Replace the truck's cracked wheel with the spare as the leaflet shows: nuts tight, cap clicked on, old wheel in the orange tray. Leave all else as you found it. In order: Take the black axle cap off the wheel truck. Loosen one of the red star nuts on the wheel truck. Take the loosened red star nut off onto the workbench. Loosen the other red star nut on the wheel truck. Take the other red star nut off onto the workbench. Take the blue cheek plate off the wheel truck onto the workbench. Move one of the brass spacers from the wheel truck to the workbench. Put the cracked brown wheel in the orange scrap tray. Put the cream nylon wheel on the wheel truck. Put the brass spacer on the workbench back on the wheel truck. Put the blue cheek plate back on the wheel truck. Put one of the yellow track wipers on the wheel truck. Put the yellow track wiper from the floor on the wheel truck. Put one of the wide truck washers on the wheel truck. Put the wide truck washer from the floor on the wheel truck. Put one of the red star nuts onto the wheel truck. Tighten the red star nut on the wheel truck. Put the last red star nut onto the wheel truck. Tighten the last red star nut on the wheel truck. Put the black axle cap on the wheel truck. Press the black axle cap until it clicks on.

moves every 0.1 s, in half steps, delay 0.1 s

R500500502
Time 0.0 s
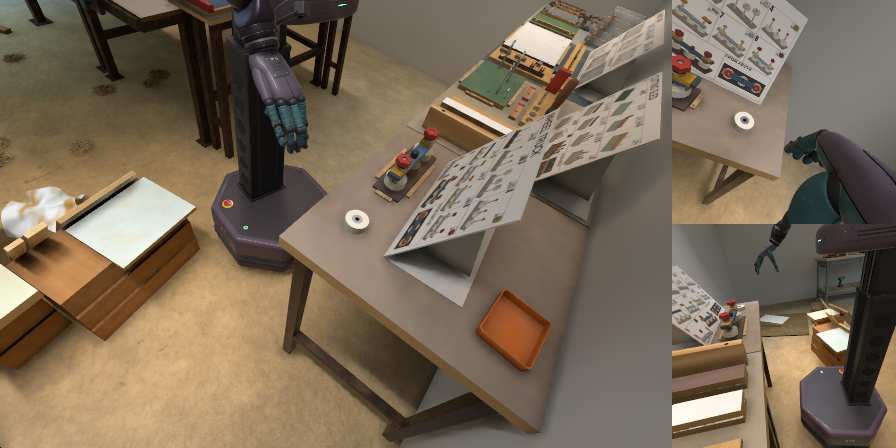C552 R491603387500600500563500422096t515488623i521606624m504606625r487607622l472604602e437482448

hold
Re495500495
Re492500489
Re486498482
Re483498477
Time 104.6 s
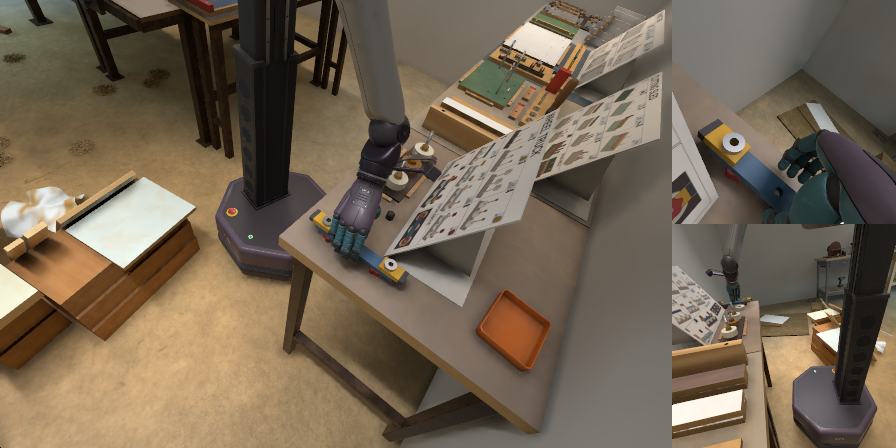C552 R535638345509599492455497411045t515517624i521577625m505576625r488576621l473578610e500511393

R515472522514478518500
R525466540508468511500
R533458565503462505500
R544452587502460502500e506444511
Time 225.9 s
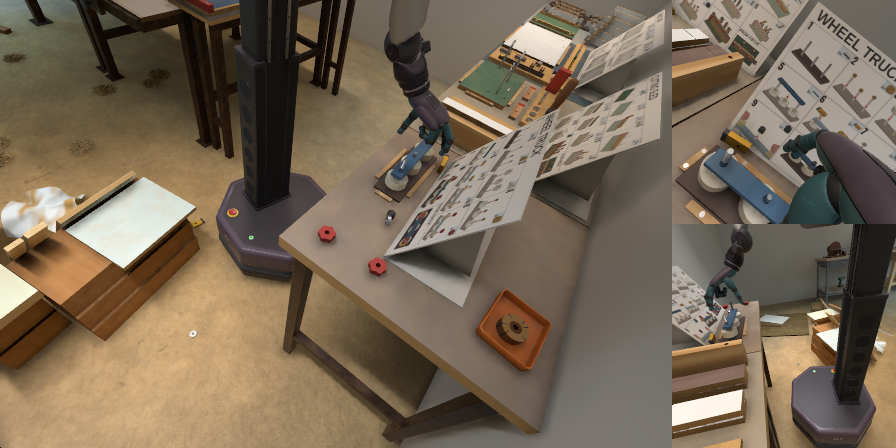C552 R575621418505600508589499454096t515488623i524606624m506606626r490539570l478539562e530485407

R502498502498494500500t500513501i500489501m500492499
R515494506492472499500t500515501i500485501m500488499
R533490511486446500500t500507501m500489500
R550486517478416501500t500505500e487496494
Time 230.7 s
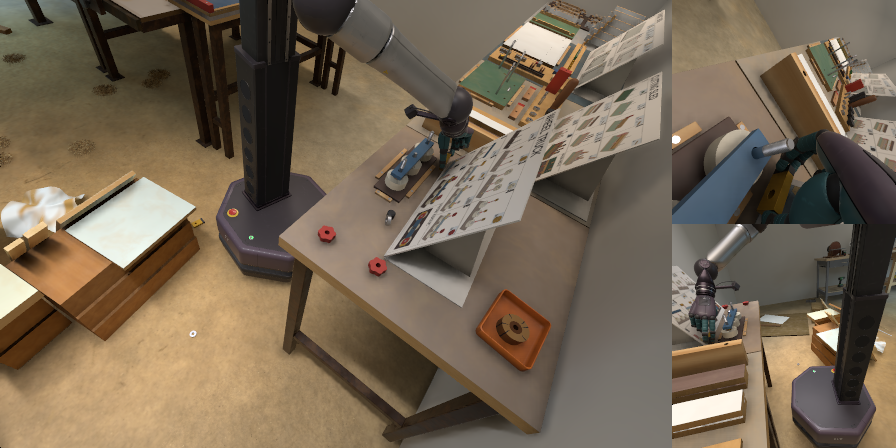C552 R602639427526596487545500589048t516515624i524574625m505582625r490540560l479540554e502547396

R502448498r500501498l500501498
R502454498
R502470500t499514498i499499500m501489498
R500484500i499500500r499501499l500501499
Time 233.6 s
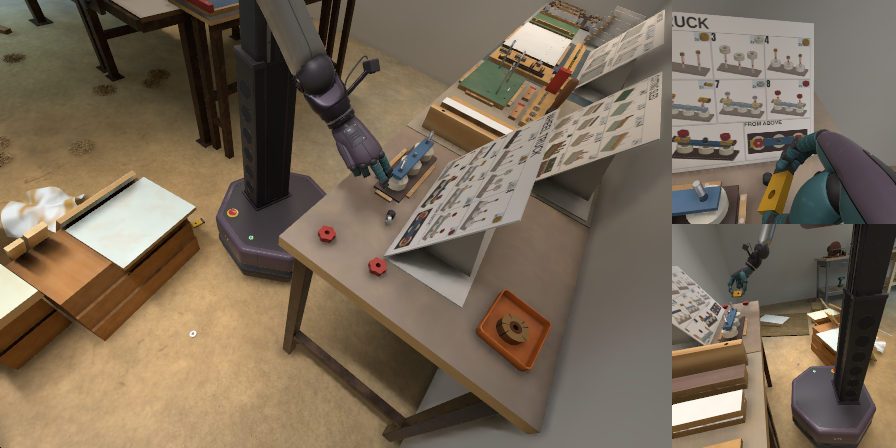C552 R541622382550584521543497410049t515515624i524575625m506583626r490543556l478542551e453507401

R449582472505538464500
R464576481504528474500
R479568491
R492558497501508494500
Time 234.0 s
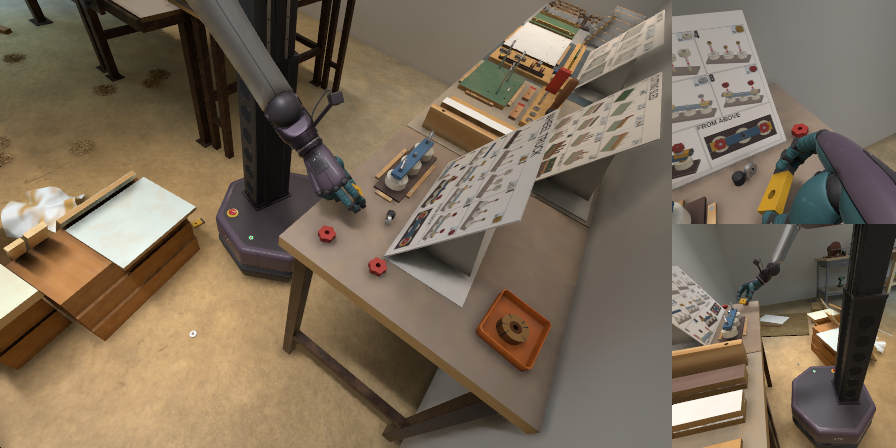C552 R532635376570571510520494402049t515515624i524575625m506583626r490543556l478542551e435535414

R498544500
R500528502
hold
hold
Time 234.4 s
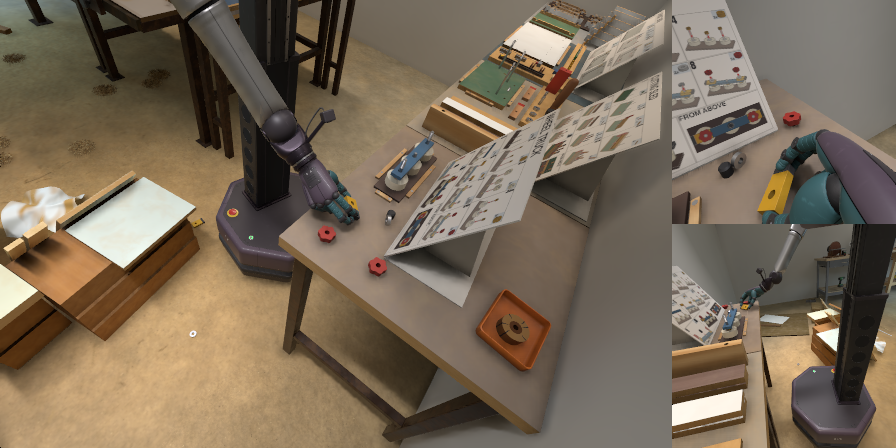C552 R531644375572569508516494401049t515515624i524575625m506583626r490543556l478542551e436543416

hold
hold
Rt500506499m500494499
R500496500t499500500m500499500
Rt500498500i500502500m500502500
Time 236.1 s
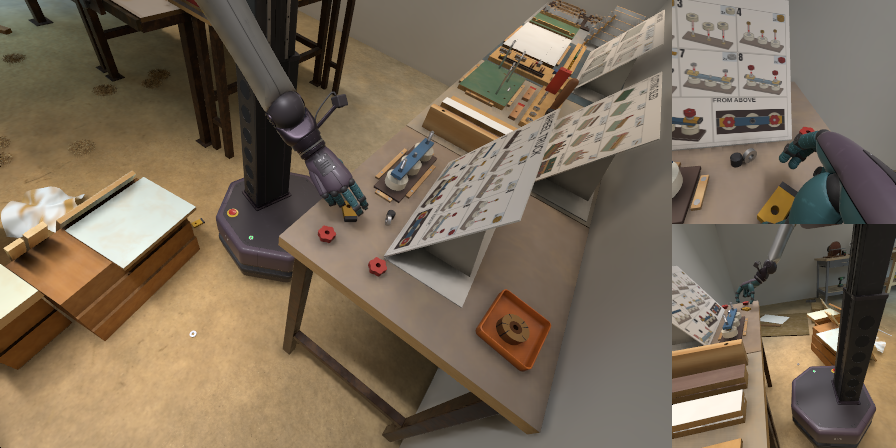C552 R532636376549586513548486414068t515505624i523588625m506589625r490540566l478539560e440527408

R509494507460396539500e656392426
R510492512459390543500e670398440
R510494514457390542500e672410458
R508498513462398537500e653434476
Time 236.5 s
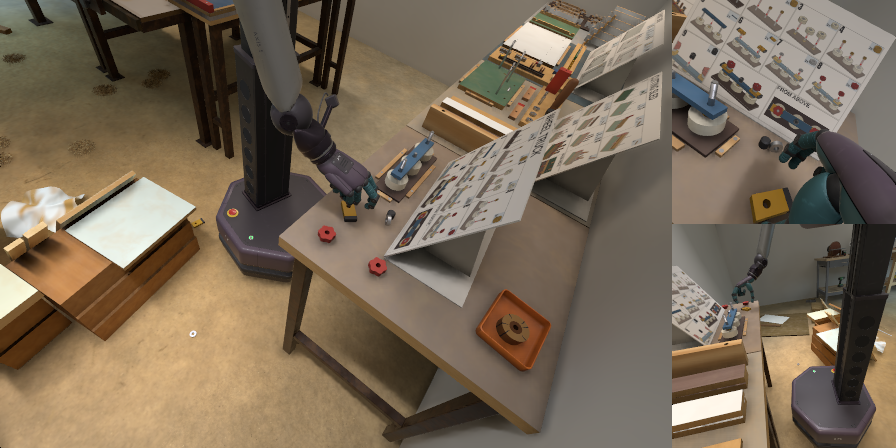C552 R532636377518598511591488461068t515505624i523588625m506589625r490540566l478539560e463510396

R505504509472410524500e631462487
R501506506484430514500e596488492
R499506504
R499502504499482504500
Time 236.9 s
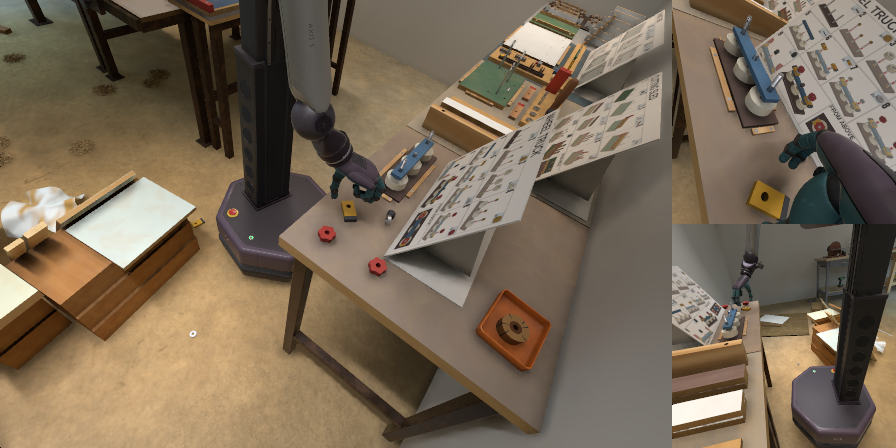C552 R532637377501600500599499511068t515505624i523588625m506589625r490540566l478539560e485502393

hold
hold
hold
R498516500t500506500i500494501m500495500
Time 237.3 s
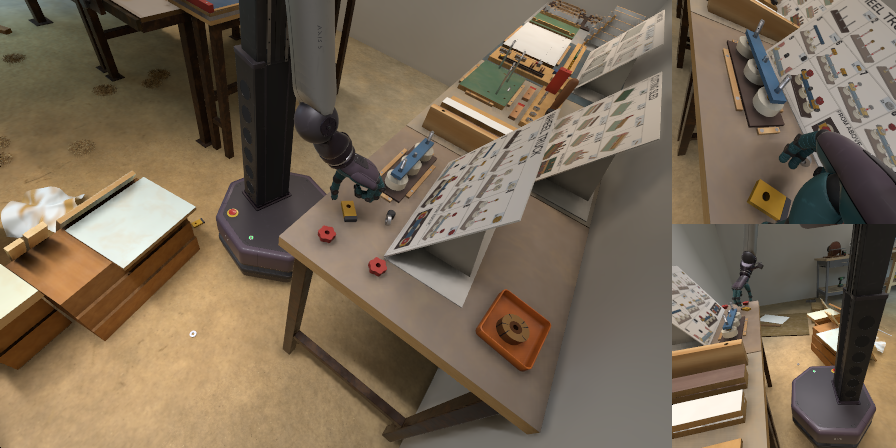C552 R532637378500600500599500516068t515505624i523588625m506589625r490540566l478539560e489502393

R498532500t500511500m500489500
R496542499498502500500t500506500i500494500m500495500
R498542500t500504500i500495500m500495500
R498532500i500500499m500499500
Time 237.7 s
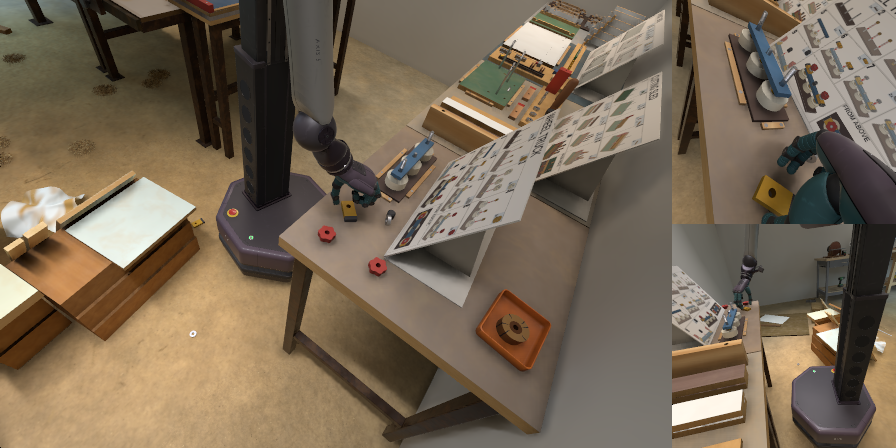C552 R532642377500600500599500515053t515513624i523581625m506581626r490540566l478539560e489506392

R500524502t501506500i500498500m500496499r500500499l501500499
Rt500501500m500499500r500500501l501500500
Rt500507499i500494500m500496499r500500499l500500499
Rt500499500i500499500m501500500r500500501l500500501
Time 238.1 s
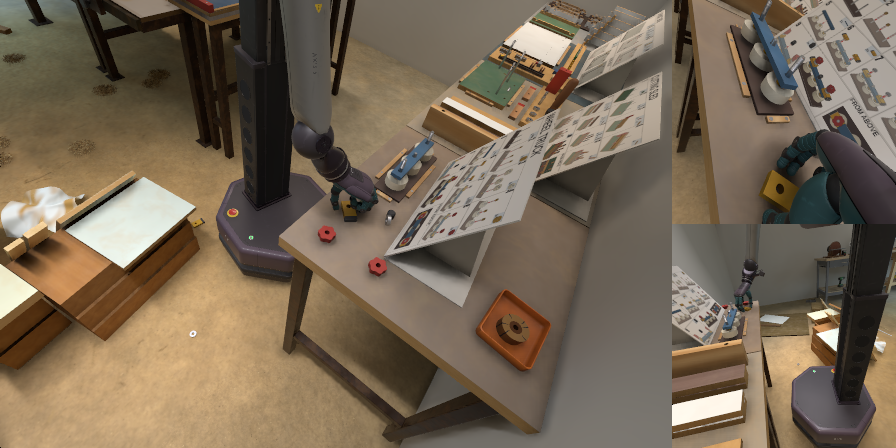C552 R532646377500600500599500515046t515517624i523578625m506577625r490540566l479539559e489511391

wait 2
Rt500511500i500488500m500489500
Ri500488500
R498500502500500500500t500511500i500488500m500488500
Rt500503500m500495500
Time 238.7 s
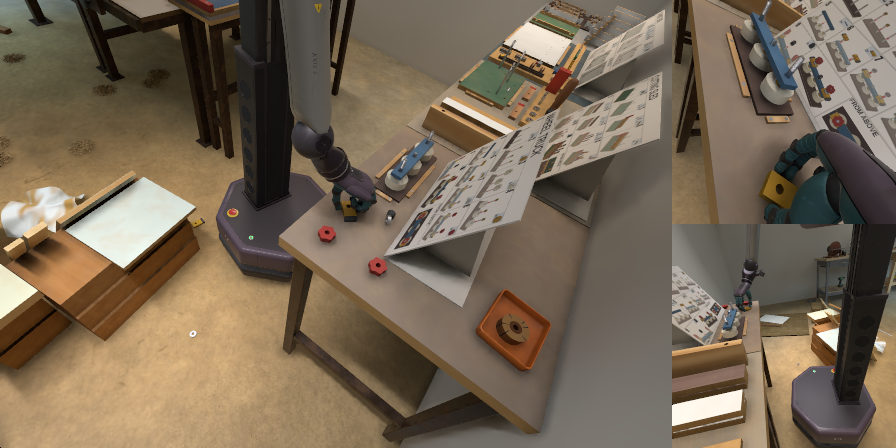C552 R532646377500600500599500515030t515524624i524568625m507569625r490540567l479539560e489511391

Rt500503499i500498499m500499499r500500499l500500499
Rt501511497i499495498m499497498r500500497l500500498
Rt502519495i499492498m499493497l500500497
Rt502519494i499491497m499492497r500500497l501500497
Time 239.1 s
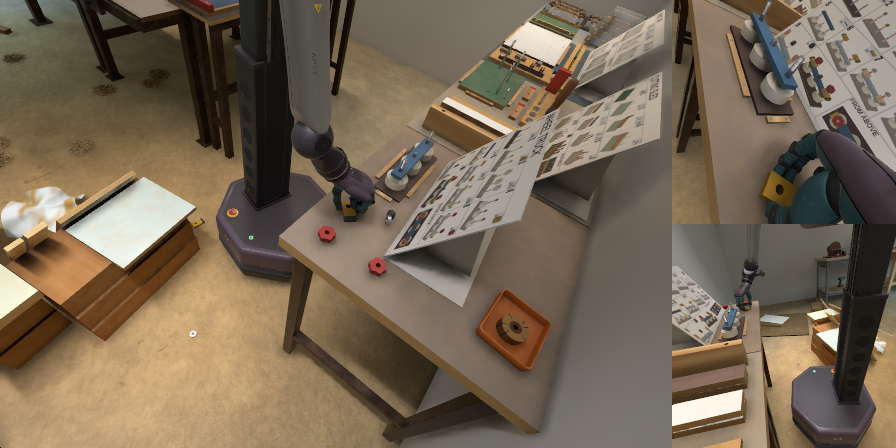C552 R532646377500600500599500515027t515525624i524566625m507567625r490540565l479539559e489511391

R500498500t502519494i499489497m500490497r500500497
R500492502r500500497l501501498
R500484502t502519495r500500497l500500498
R500476502r500500497l500500498e492480503
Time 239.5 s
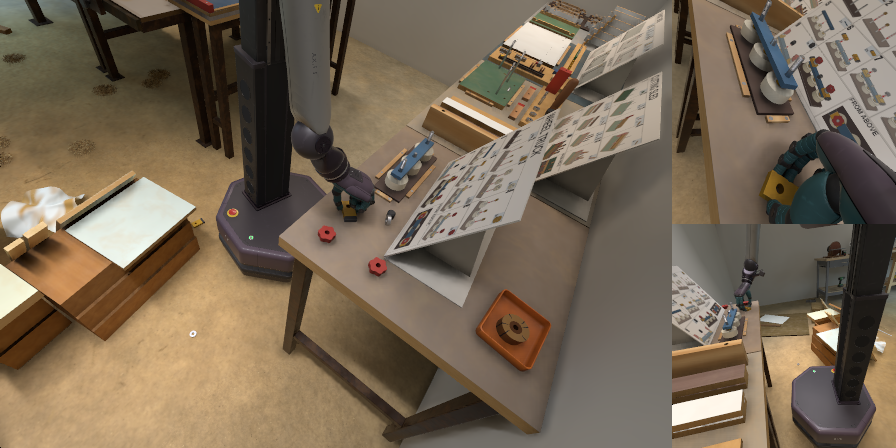C552 R532646377500600500599500515025t515526624i524566625m507566625r490540562l479540556e489510391

R503464505500508500500
R511444510500520500500r500501497l500501498
R527426520500532498500
R545414535500540498500
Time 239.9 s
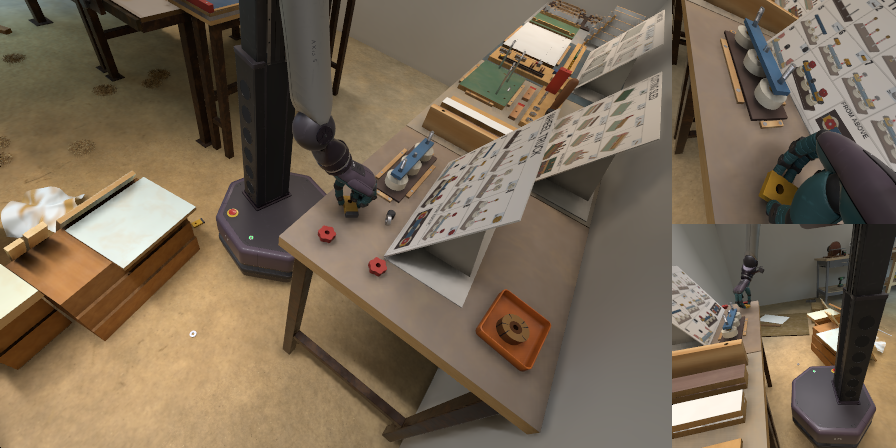C552 R532640377500600500599500510025t515526624i524566625m507566625r490540559l479540553e487505392

R558418547500542500500r500501499l500501498e412462522
R559432553500536500500e369512523
R555448552502530500500e328584532
R557454553502528500500r499501499e326646541
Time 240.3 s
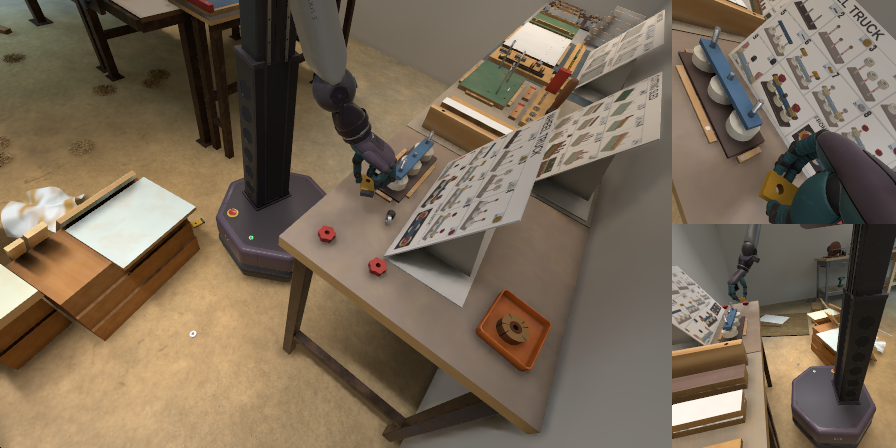C552 R541627383500600499599500487025t515526624i524566625m507566625r490542557l478541551e473498396

R569450554500534500500
R581450554498542500500
R581460552496548499500
R572478547496548499500
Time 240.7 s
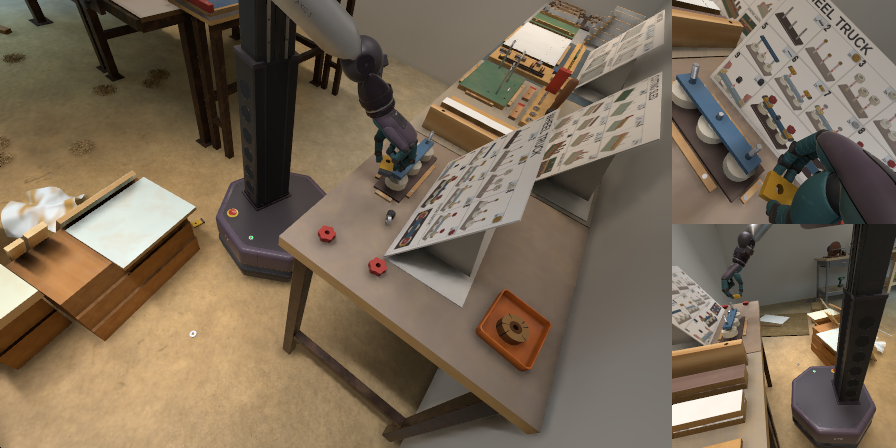C552 R552620394500600501595501469025t515526624i524566625m507566625r490542556l478542551e449525403

R549498535498546500500
R531510525498538498500
R514512514
hold
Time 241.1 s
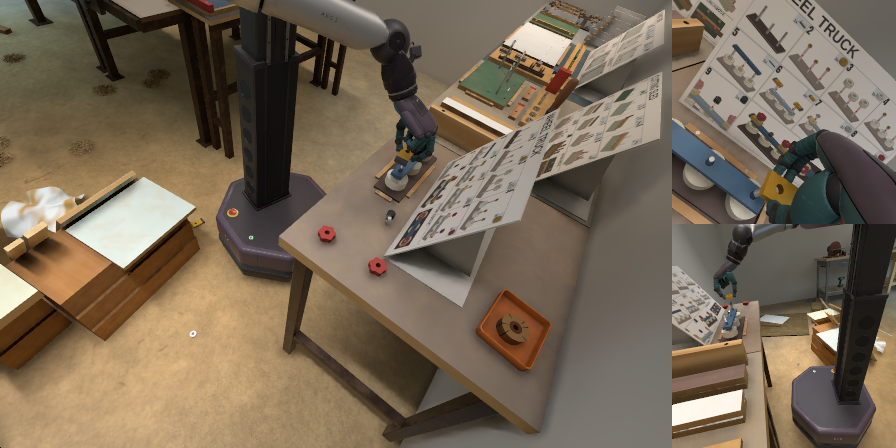C552 R562618400500600500583500445025t515526624i524566625m507566625r490542556l478542551e451546406

hold
R500500502500500502500
hold
hold
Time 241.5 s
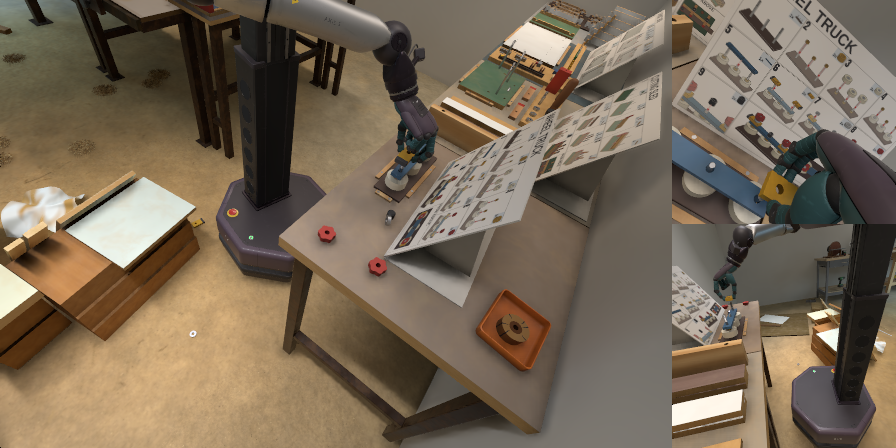C552 R563619400501600500581499441025t515526624i524566625m507566625r490542556l478542551e452549406

hold
R496504501
R496508501
R496512501
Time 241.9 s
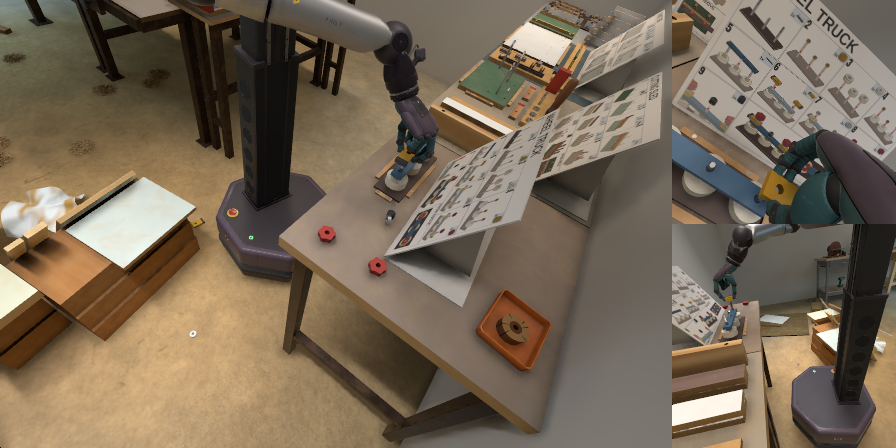C552 R563619400500600500581500441025t515526624i524566625m507566625r490542556l478542551e453549406

R498510502
R498510502
R500510502
R500510502
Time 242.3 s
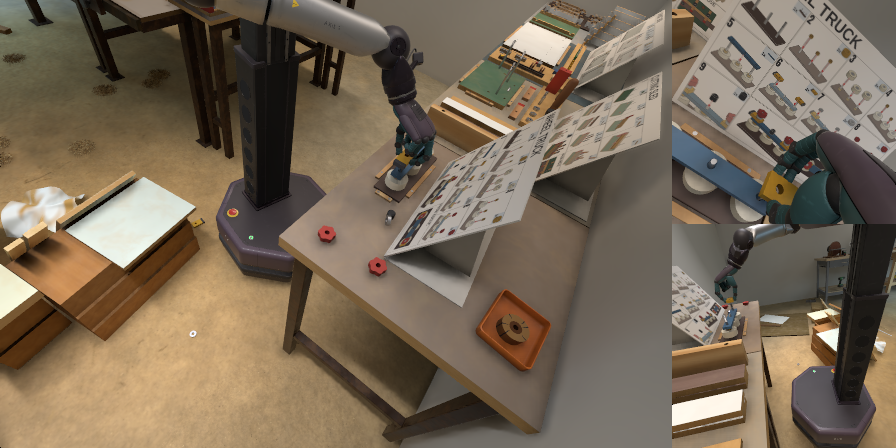C552 R563621400500600500581500441025t515526624i524566625m507566625r490542556l478542551e452550407

R500510502
hold
hold
R498500502
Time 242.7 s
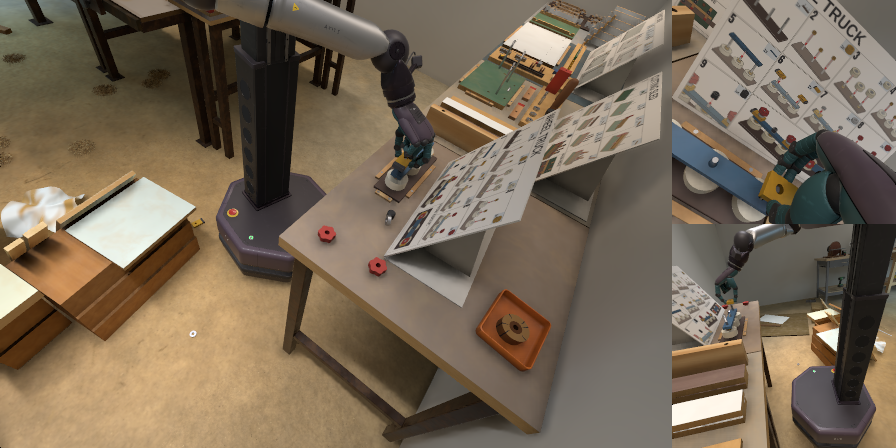C552 R563623400500600500581500441025t515526624i524566625m507566625r490542556l478542551e453551407

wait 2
R500520502e504504501
R500538502e508510501
R500546502e510510499
R500540502e510506497
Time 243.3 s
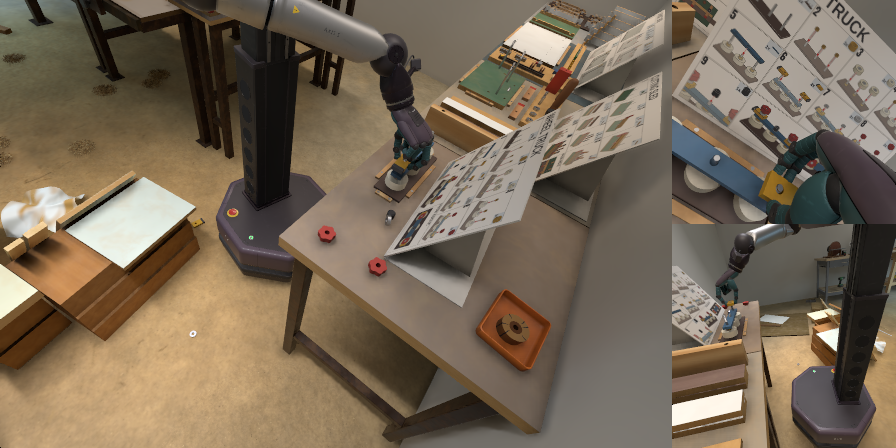C552 R563626400500600500581500441025t515526624i524566625m507566625r490542556l478542551e453552407

R498524502e507502497
hold
R498502502
hold
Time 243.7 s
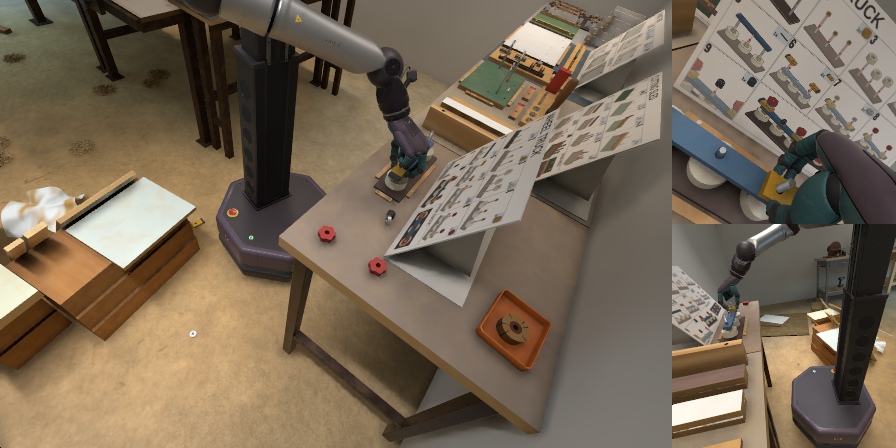C552 R563631400500600500581500441025t515526624i524566625m507566625r490542556l478542551e455553407

hold
Rt501510498i499495499m500495498
R500498502t500501500i500499500m500499500
Rt500498500i500502500m500502500
R500496502t500496500i500504500m500504500
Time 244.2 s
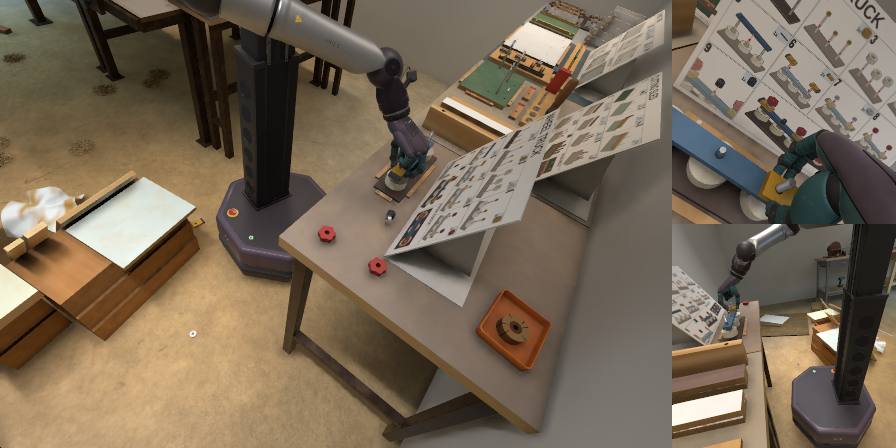C552 R563631400500600500581500441027t515525624i524567626m507567625r490542556l478542551e455553407

R498490502t500492500i500510500m500510500r500499502l500499501
R498484502r501497503l501498505
R500474502t500496500m499505500r500499506l500499504
R500464502i499501500r500499504l501498504
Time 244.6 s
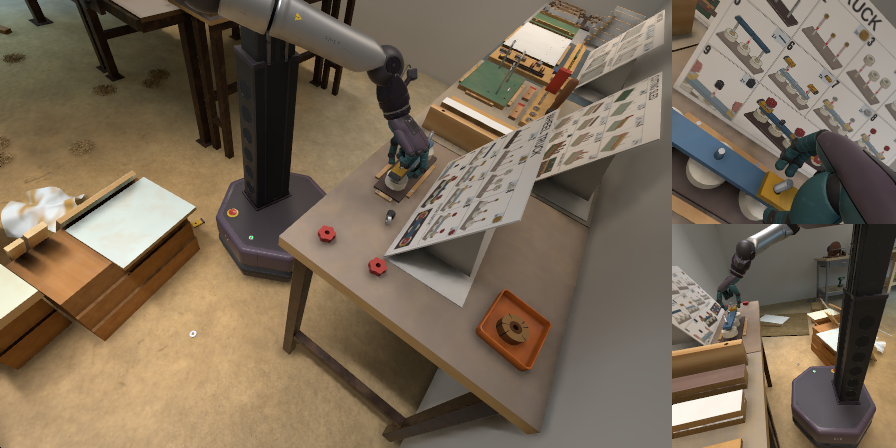C552 R563629400500600500581500441044t515517624i524576626m507576625r490540559l478540554e454552406

R500452502r500500503l500499504
R496446497500498500500r500500502l501499504
R485456478500486500500r500500502
R473474452500472500500r500500502
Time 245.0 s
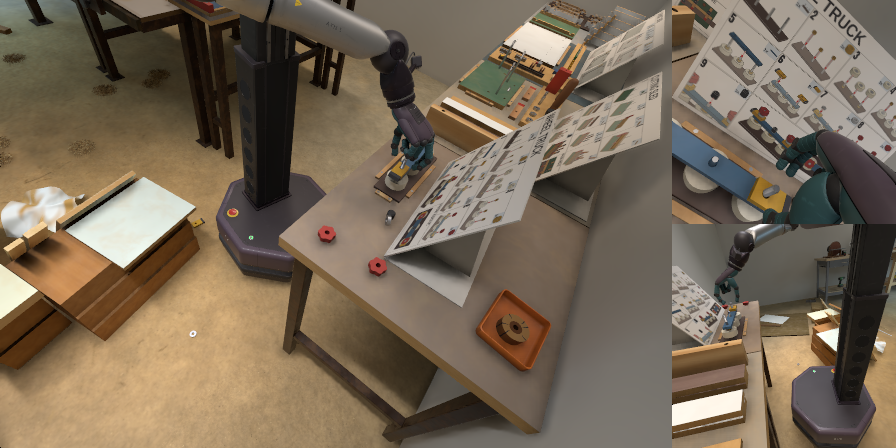C552 R563622400500600500581500442044t515517624i523576626m506576625r490540563l479539558e454547405

R464496428500460500500r500500502
R463510418502456500500r500500502
R471522421500460500500
R478528432500468498500
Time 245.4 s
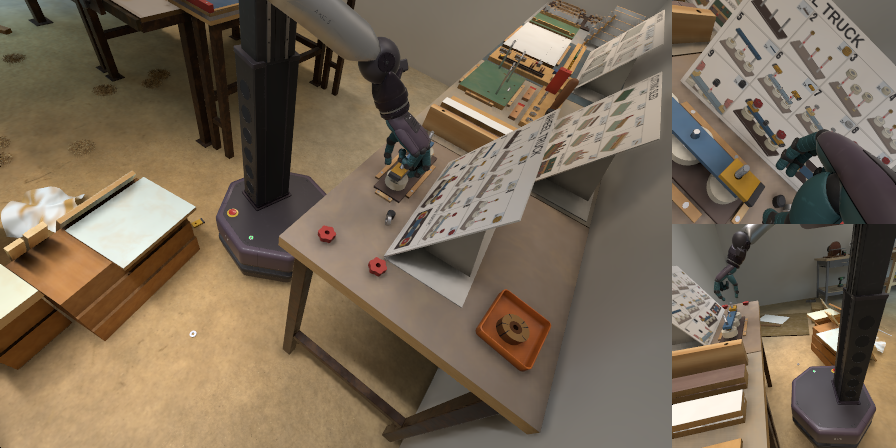C552 R557622389499600500592501462044t515517624i523576626m506576625r490540565l479539559e453529401

R484534443500472498500
R486536443500474498500e693364467
R487534435498474500500e719388481
R487532433498472500500e689442495
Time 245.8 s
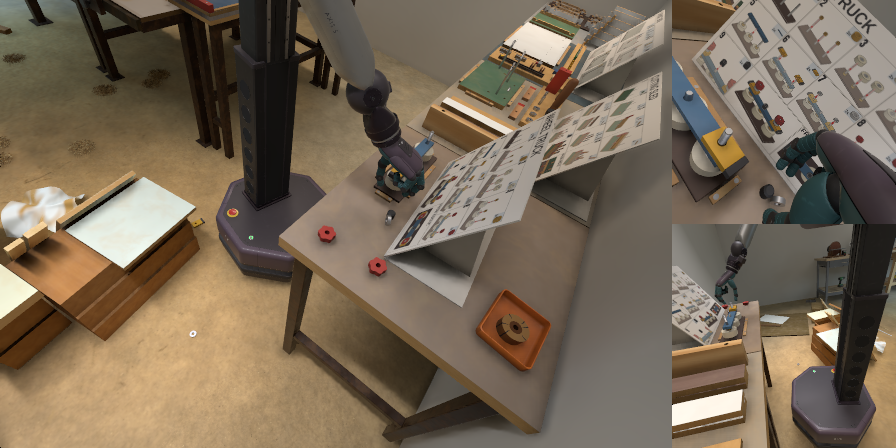C552 R554628378500600501598500478044t515517624i523576626m506576625r490540566l479539559e473507394

R486528443498474500500e629486503
R486526458500478500500e581514502
R490518474500486500500
hold
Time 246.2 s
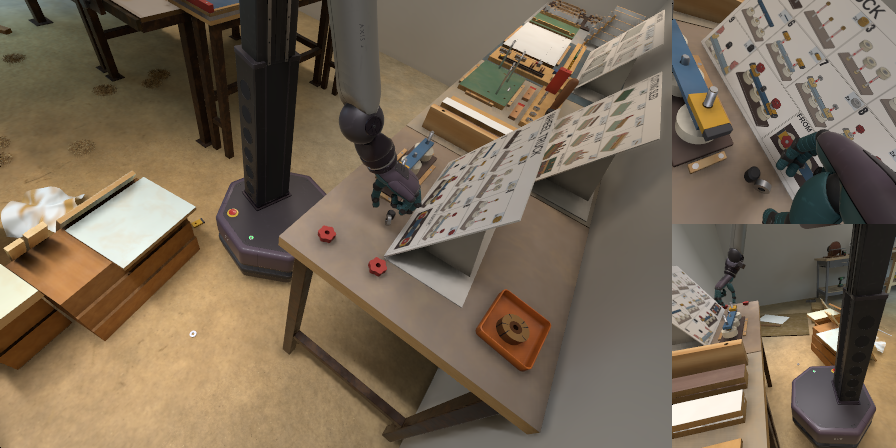C552 R552633368500600500600500492044t515517624i523576626m506576625r490540566l479539559e499500393

hold
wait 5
R502500502
hold
hold
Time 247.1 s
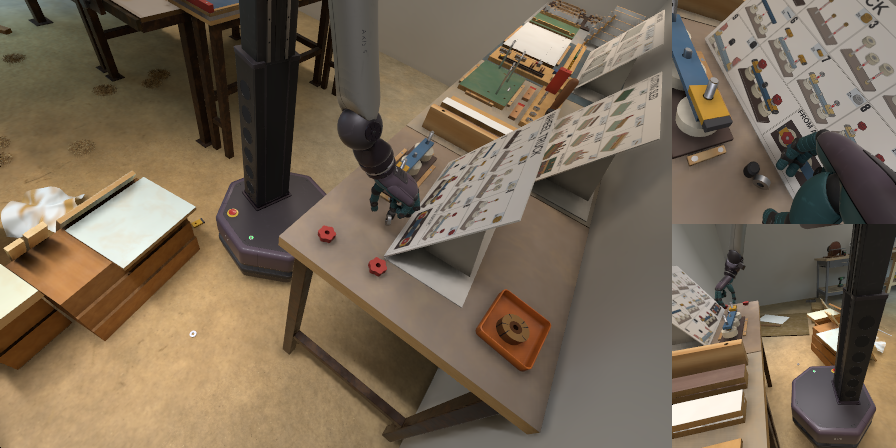C552 R552634367500600500600500494044t515517624i523576626m506576625r490540566l479539559e501502393

hold
hold
R498514502
R498528502
R497538504
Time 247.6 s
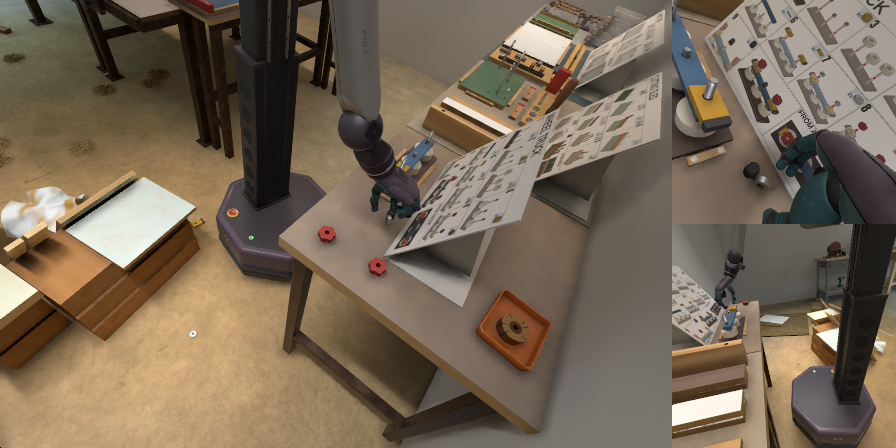C552 R552635367500600500600500494044t515517624i523576626m506576625r490540566l479539559e501502393

R498536502
R498530502
R496520501
R492510503
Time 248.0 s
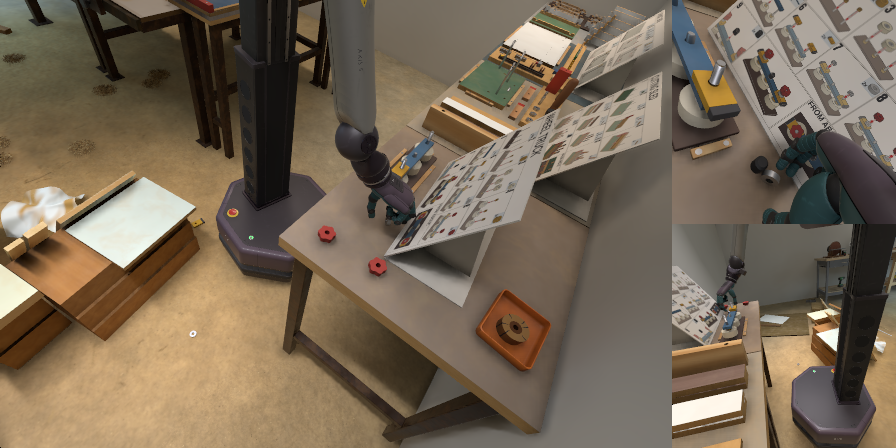C552 R552641368500600500600500494044t515517624i523576626m506576625r490540566l479539559e501508392

R485504504
R483500504
R482500501
R482498501
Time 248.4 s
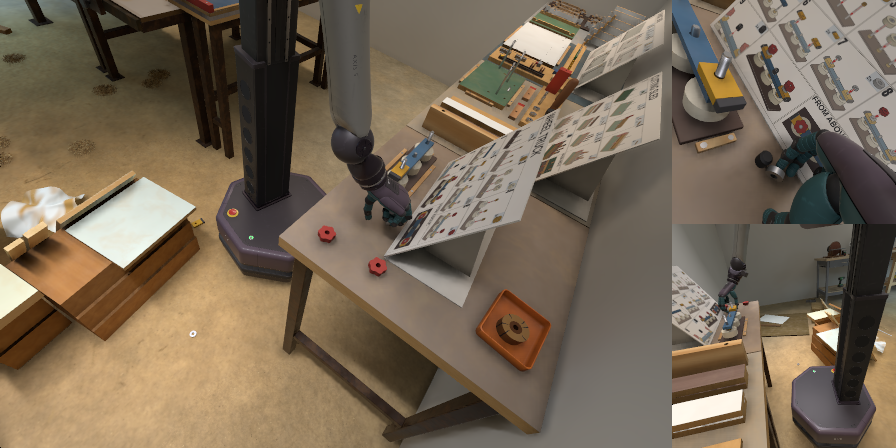C552 R550642368500600500600500494044t515517624i523576626m506576625r490540566l479539559e500510392

R484498502
R490498503
hold
hold
